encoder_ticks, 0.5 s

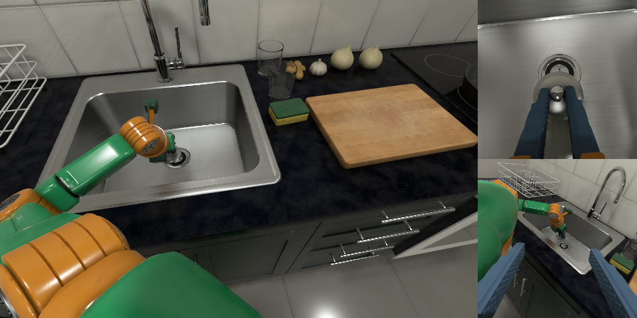R joints 53 51 19 131 -44 87 -5, 215 -84 1199, 9 95 -30, 99 -5 16, 80. L joints -24 58 22 114 -147 77 56, 340 450 854, 40 40 -82, 71 -71 0, 19. Torso joints 777. Camera 114 45 1339, 51 36 -78, 58 -82 0
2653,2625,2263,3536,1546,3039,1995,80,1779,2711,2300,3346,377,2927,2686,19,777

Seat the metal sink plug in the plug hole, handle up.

2653,2625,2261,3535,1545,3039,1994,80,1865,2724,2207,3234,375,2862,2664,0,777
